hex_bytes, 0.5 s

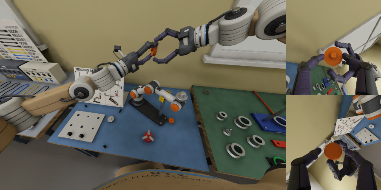R 58 163 413, -77 43 47, -7 68 -73, 65, tips 0 -41 146, 0 40 147. L 41 167 413, 76 -16 63, 20 -86 -47, 44, tips 0 31 146, 0 -30 146. Base. Head -9 47. Camera 663, 0 73 68, 100 0 0

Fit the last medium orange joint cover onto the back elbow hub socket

8057F681C7FE7EB8028E98008438008007BC800800800800800800800C4D800800800800800800800800800800800
